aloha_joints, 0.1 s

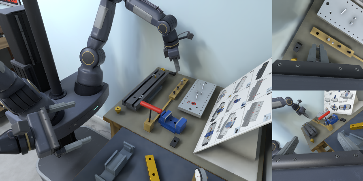R joints 14 9 -20 116 63 85 71, 395 -207 150, 34 93 -17, 83 -38 -40, 110. L joints 18 10 12 98 -35 53 33, 483 359 89, 31 15 -94, 43 -90 0, 8. Torso joints 405. Base. Camera 729 -433 547, -42 68 -60, 84 54 2
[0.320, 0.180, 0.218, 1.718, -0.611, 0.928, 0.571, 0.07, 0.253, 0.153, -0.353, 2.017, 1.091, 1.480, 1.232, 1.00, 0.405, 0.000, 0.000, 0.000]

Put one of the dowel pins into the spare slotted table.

[0.297, 0.039, 0.232, 1.878, -0.591, 0.925, 0.599, 0.00, 0.252, 0.154, -0.353, 2.017, 1.092, 1.479, 1.232, 1.00, 0.405, 0.000, 0.000, 0.000]
